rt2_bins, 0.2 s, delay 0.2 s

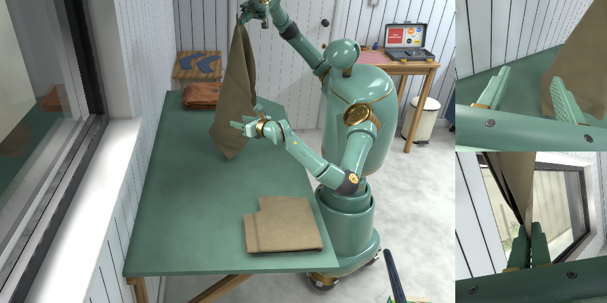R 575 21 653, 62 74 -25, -77 64 0, 4. L 591 256 339, 63 -75 -19, -77 -64 0, 54. Base. Camera 680 1527 1039, -3 -83 -55, -100 3 0

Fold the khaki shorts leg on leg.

0 128 128 128 128 128 128 241 117 143 129 128 128 130 110 128 128 128
